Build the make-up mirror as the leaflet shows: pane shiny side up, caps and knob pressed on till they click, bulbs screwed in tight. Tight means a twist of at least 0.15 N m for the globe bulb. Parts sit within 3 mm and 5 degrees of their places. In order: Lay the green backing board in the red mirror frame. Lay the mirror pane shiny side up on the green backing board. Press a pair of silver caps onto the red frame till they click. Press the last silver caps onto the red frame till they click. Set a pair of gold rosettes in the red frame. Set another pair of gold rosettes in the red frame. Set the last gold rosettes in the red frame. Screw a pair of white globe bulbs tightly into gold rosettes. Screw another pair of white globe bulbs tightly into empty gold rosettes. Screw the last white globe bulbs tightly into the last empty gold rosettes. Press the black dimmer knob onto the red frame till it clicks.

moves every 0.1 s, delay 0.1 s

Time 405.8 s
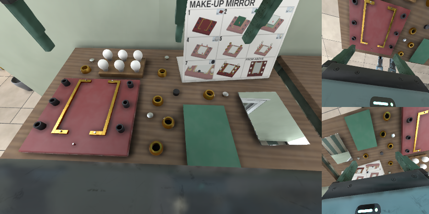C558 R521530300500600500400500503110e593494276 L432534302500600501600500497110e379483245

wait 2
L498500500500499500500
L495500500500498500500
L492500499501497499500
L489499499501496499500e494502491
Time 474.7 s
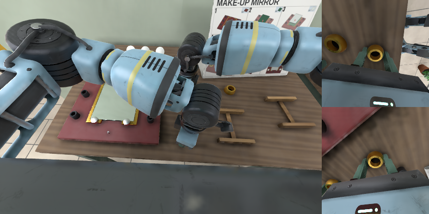C558 R520607327500600500538500593045e587532292 L520605281501600500462500408047e446535300

R500499500 L466465507500503500500
R499493500 L450468510500505500500e447479499
R497484498 L440475511500506501500e436482495
R487473487 L435480512500507501500e430489489
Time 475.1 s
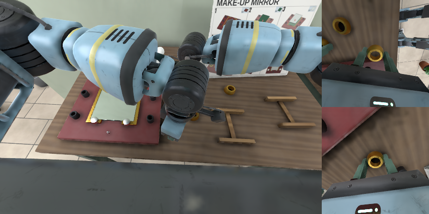C558 R520605327500600500538500593045e587531292 L503592284501600500457501410047e425526299

R475464474 L434484513500507501500e429493483
R464465463500500500500e492485500 L434487513499507501500e431495475
R458474456e476483503 L433490512499506501500e433499469
R455481453e468480504 L434492513500506501500e437504463
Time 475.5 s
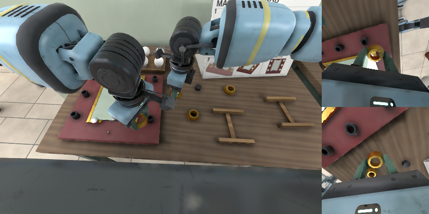C558 R509592315499600500538500593045e581523292 L475586289501600499448500414047e395525289

R454486453e464484504 L432493513500507501500e439505456
R463499461e469495503 L433496512499507501500e444507454
R474508472 L434498513500507501500e452510451
R487513485 L435502514500506501500e458511450
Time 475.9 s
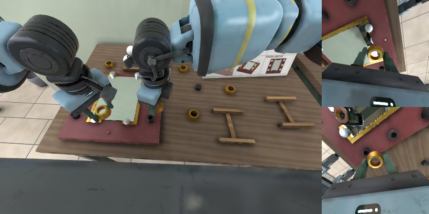C558 R492588297500600500538500593045e567519294 L446583294501600499440500420047e371528269

R496513495 L437506513500506500500e467511452
R500508500 L449514510500505500500e477510463
L464519507500504501500
L482519504
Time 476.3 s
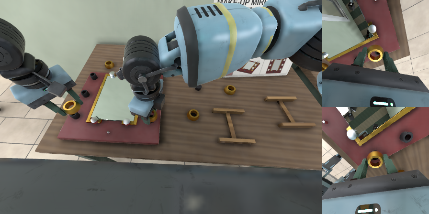C558 R489592294500600499538501593045e566521294 L422587299501600500433501425047e360532252

L495515501
L500508501
R500500500
L500500500
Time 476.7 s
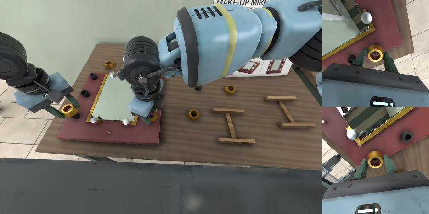C558 R489592294500600499538501593045e566521294 L419592299500600500433500426047e360534252

hold
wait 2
R498501500 L500501499
R497502500 L500502497
R498504500 L500504498
